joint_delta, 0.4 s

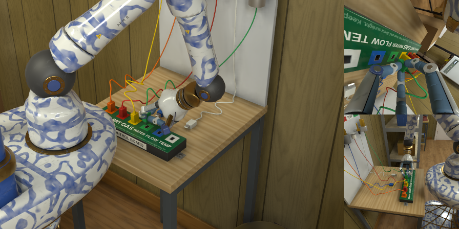R joints 34 46 -3 120 45 61 -164, 356 -33 814, -4 77 -64, 5 64 77, 11, tips 0 -8 145, 15 7 145, -15 7 145. Torso joints 510. Camera -647 -911 1717, 65 52 -56, 62 -78 0

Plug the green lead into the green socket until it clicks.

R519540508473499526487489t500503499i482496491m518496490
